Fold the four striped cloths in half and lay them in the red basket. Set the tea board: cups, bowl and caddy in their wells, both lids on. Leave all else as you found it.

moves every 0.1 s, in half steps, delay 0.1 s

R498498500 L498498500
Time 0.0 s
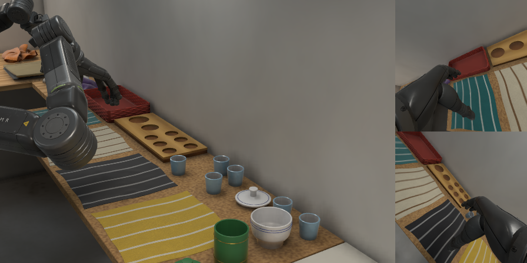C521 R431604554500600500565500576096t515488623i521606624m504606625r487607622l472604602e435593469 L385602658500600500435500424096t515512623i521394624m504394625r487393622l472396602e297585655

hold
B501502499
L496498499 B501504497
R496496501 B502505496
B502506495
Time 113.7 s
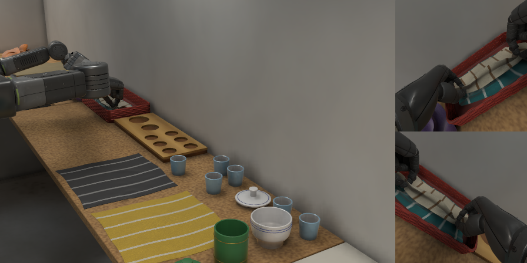C521 R425643680509598518581483555000t518541623i519555624m507545562r490543556l478542551e427594582 L405643719520598498410518459000t516457623i516443624m507455563r490457556l478458551e303615680

hold
L501496496
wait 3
R501498496
hold
hold
Rt500514494i500486494m500500501r500500501l500500501 Lt502479490i504520491m500500501r500500501l500500501
Rt498502498i498497498m500499505r500499504l501498502 Lt501494497i502508497m499499503r500502503
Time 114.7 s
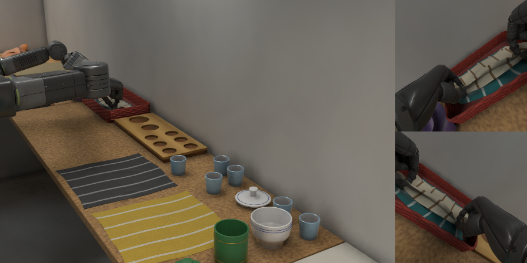C521 R425644680508598518581483555000t517541623i519555624m507545563r490543556l478542551e427594581 L405643719520598498410517459000t516457623i516443624m507455563r490457556l478458551e303615680

Rt498489501i497509501m500499506r500498508l500499504 Lt499511501i499494501m500503507r500501505l501502504
Rt499485502i498513502m500498506r500499506l500498505 Lt499517501i499489501m500502509r500501505l501503507
Rt499485502i498513502m500498505 Lt499519501i498487502m500501507r500501504l501502506
Rt500492501i499506501m500499504r500500502l500500502 Lt500510501i499493501m499499504r500500502
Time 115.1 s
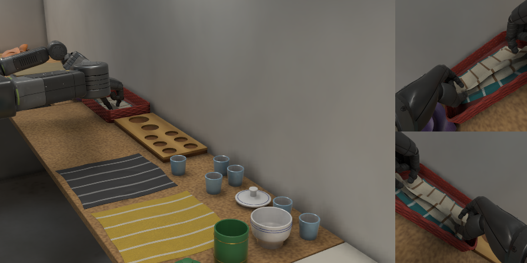C521 R425644679508598518581483555014t515526624i515568626m507542571r490541563l478539557e427594581 L405643719520598498410517459015t515474624i515432625m507457573r490459562l479461558e303615680

Rr500500502l501500502 Lt500503500r500500502l500500502
Rt499500500m500501502 Lm500500501r500500502
Rt500501500r500499501l501500502 Lt500499500r500500502
Rr500499501 Lr500500502
Rm499501501l500500501
Lr500501501
hold
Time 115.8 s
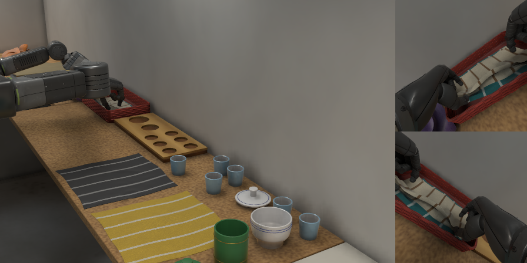C521 R425644679508598518581483555016t515526624i515569626m506544574r490540566l479539559e427594581 L405643719520598498410517459016t515475624i515431626m506456574r490460566l478461559e303615680

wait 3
R502484500500500502500 L500484498500500502500
R505470503499500506500 L500470498497500505500
R505452503496500507500 L500452498496502509500e521462505
R504444499496498509500 L497444495495502511500
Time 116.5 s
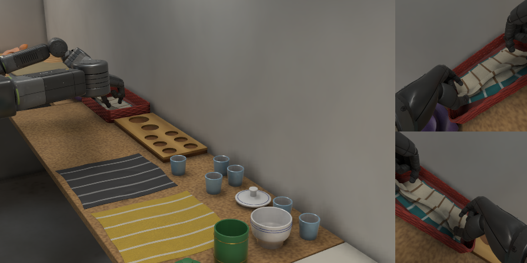C521 R426638680505599516582487556016t515526624i515569626m506544574r490540566l479539559e426592582 L405638719516599496409513460016t515475624i515431626m506456574r490460566l478461559e305612680

R499438494494498509500 L496440489496500509500
R497440485496500509500 L492442482496500507500
R488444471496500507500 L489444469498500508500
R486448462497500505500 L484446462499500506500
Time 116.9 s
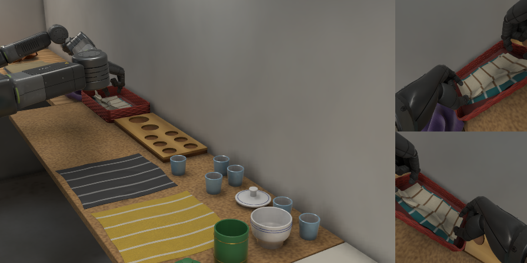C521 R425628678500599514582493556016t515526624i515569626m506544574r490540566l479539559e427586580 L403628716511599493409508459016t515475624i515431626m506456574r490460566l478461559e306605681

R485458460 L486456462499500504500
R487470466 L487470468
R492484480 L492484480498500502500
hold
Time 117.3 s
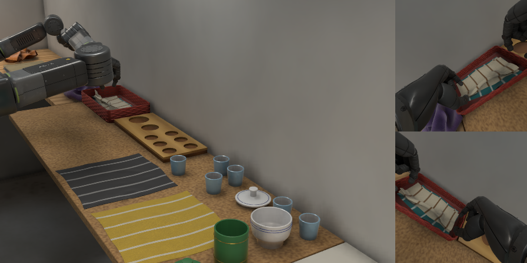C521 R422622672499599513582494557016t515526624i515569626m506544574r490540566l479539559e430582577 L400622710509599493409506459016t515475624i515431626m506456574r490460566l478461559e304603682

L500496498
hold
hold
R501498506500496500500t500505500i500493500 L504498501500504500500t500495500i500506500
